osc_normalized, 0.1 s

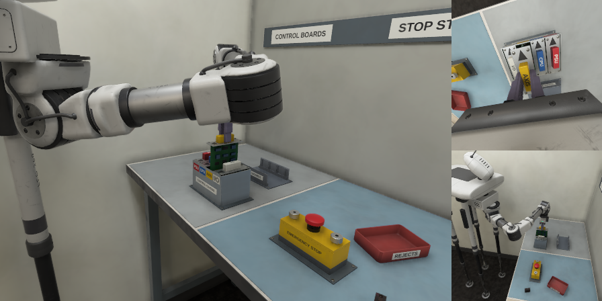R 623 184 190, 0 0 -100, -32 95 0, 15. Base. Camera 383 -584 399, 29 91 -30, 96 -29 3

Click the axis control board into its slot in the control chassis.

[0.001, 0.000, -0.049, 0.000, 0.000, 0.000, 1.00, 0.000, 0.000, 0.000]
